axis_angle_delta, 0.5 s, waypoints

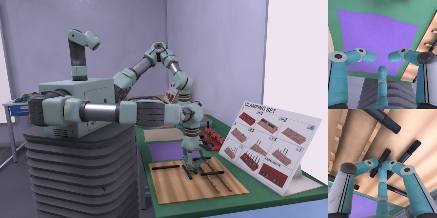R 477 111 22, 0 -1 -100, -85 -53 0, 6, tips 0 -18 147, 6 4 146, -6 4 146. L 379 349 124, -1 0 -100, 94 -34 -1, 26, tips 0 21 133, 18 -11 133, -18 -11 133. Base. Camera 707 -835 486, -34 92 -20, 94 34 -3

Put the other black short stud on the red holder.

right position: 0.0 0.0 0.6; rotation: -0.38 0.91 -0.16 0.1; gripper: 0.0; thumb: 0.0 0.6 -0.2; index: -0.6 -0.4 -0.3; middle: 0.5 -0.4 -0.3
left index: 0.0 0.0 0.0; middle: 0.0 0.0 0.0
base: 0.0 0.0 0.0
